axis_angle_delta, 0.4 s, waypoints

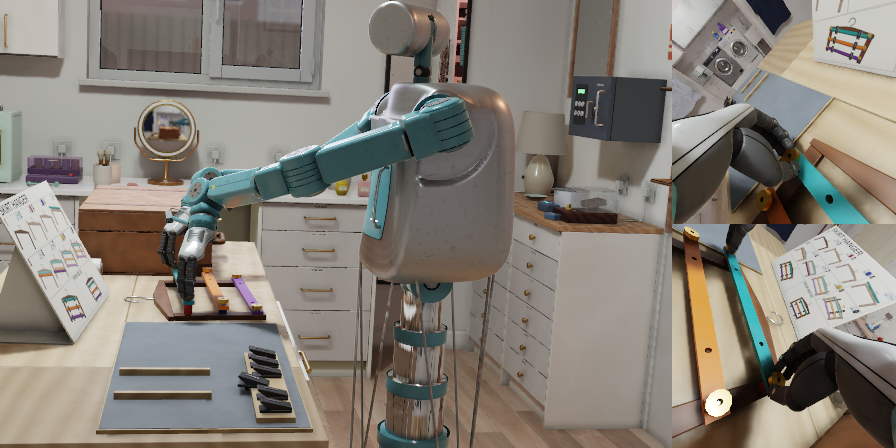R 566 -246 61, 0 0 -100, 73 68 0, 17, tips 16 32 123, 23 64 125, 6 63 124. L 540 72 62, 1 1 -100, -18 -98 -1, 17, tips 15 -32 123, 23 -64 124, 6 -64 124. Base. Camera 559 2048 530, -16 -97 -15, -99 16 5

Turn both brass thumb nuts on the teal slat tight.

right position: 0.0 0.0 -0.1; rotation: -0.02 0.01 -1.00 20.7; gripper: 0.2; thumb: 0.1 1.1 -0.4; index: -0.1 -0.6 -0.2; middle: 0.0 -0.6 -0.2
left position: 0.0 0.0 -0.1; rotation: 0.01 0.02 -1.00 20.7; gripper: 0.1; thumb: 0.1 -1.4 -0.4; index: -0.1 0.7 -0.1; middle: 0.0 0.8 -0.2
base: 0.0 0.0 0.0
